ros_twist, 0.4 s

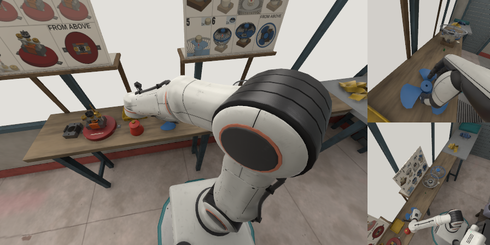R 529 142 819, 41 8 -91, 15 -99 -1, 36, tips 21 27 176, 21 106 178, 9 61 105, -14 57 94, -30 55 85. Base. Camera 16 145 1369, 62 -11 -77, -16 -99 0

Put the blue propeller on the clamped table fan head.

twist: {linear: {x: 0.003, y: 0.000, z: -0.011}, angular: {x: 0.00, y: 0.00, z: 0.00}}
gripper: {position: 0.026}
thumb: {thumb_x: 0.000, thumb_y: 0.014, thumb_z: 0.000}
index: {index_x: 0.000, index_y: -0.019, index_z: 0.000}
middle: {middle_x: 0.000, middle_y: 0.000, middle_z: 0.000}
ring: {ring_x: 0.000, ring_y: 0.000, ring_z: 0.000}
little: {little_x: 0.000, little_y: 0.000, little_z: 0.000}
cmd_vel: {linear: {x: 0.000, y: 0.000}, angular: {z: 0.000}}
